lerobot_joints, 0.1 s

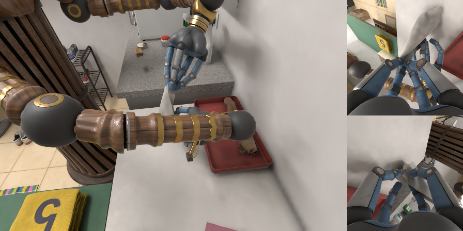R joints 16 86 -104 48 137 -107 -104, 686 -67 911, -72 29 -63, -41 55 72, 36, tips 0 -28 179, 28 0 179, 0 28 179, -28 0 179. L joints 34 90 -80 91 124 -77 -42, 667 -28 1093, -25 -60 -76, 5 77 -63, 0, tips 0 6 178, 11 -2 181, -4 -9 183, -13 1 181. Torso joints 253. Base. Camera 834 -444 1419, -26 62 -74, 94 33 -5
{"right_j1.pos": 16.2, "right_j2.pos": 85.7, "right_j3.pos": -104.3, "right_j4.pos": 48.3, "right_j5.pos": 137.2, "right_j6.pos": -107.1, "right_j7.pos": -103.9, "right_grip.pos": 18, "right_thumb_x.pos": 0.0, "right_thumb_y.pos": -27.7, "right_thumb_z.pos": 179.2, "right_index_x.pos": 28.2, "right_index_y.pos": 0.1, "right_index_z.pos": 179.2, "right_middle_x.pos": -0.1, "right_middle_y.pos": 28.1, "right_middle_z.pos": 178.8, "right_ring_x.pos": -28.1, "right_ring_y.pos": 0.0, "right_ring_z.pos": 178.9, "left_j1.pos": 34.2, "left_j2.pos": 89.7, "left_j3.pos": -79.5, "left_j4.pos": 90.9, "left_j5.pos": 123.5, "left_j6.pos": -77.0, "left_j7.pos": -42.3, "left_grip.pos": 0, "left_thumb_x.pos": 0.0, "left_thumb_y.pos": 5.9, "left_thumb_z.pos": 177.5, "left_index_x.pos": 10.5, "left_index_y.pos": -1.9, "left_index_z.pos": 181.2, "left_middle_x.pos": -4.2, "left_middle_y.pos": -8.8, "left_middle_z.pos": 183.1, "left_ring_x.pos": -13.1, "left_ring_y.pos": 1.4, "left_ring_z.pos": 180.7, "t1.pos": 252.7, "forward.pos": 0.0, "left.pos": 0.0, "turn_left.pos": 0.0}

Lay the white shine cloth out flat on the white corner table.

{"right_j1.pos": 16.3, "right_j2.pos": 85.7, "right_j3.pos": -104.3, "right_j4.pos": 48.5, "right_j5.pos": 137.1, "right_j6.pos": -107.0, "right_j7.pos": -103.8, "right_grip.pos": 19, "right_thumb_x.pos": 0.0, "right_thumb_y.pos": -28.1, "right_thumb_z.pos": 178.7, "right_index_x.pos": 28.6, "right_index_y.pos": 0.1, "right_index_z.pos": 179.2, "right_middle_x.pos": -0.1, "right_middle_y.pos": 28.2, "right_middle_z.pos": 178.8, "right_ring_x.pos": -28.6, "right_ring_y.pos": 0.0, "right_ring_z.pos": 178.9, "left_j1.pos": 34.2, "left_j2.pos": 89.7, "left_j3.pos": -79.5, "left_j4.pos": 90.9, "left_j5.pos": 123.5, "left_j6.pos": -77.0, "left_j7.pos": -42.2, "left_grip.pos": 0, "left_thumb_x.pos": 0.0, "left_thumb_y.pos": -12.9, "left_thumb_z.pos": 164.7, "left_index_x.pos": -24.4, "left_index_y.pos": -0.2, "left_index_z.pos": 155.4, "left_middle_x.pos": -0.3, "left_middle_y.pos": 28.9, "left_middle_z.pos": 158.0, "left_ring_x.pos": 20.7, "left_ring_y.pos": -0.3, "left_ring_z.pos": 156.9, "t1.pos": 252.7, "forward.pos": 0.2, "left.pos": 0.0, "turn_left.pos": 0.0}
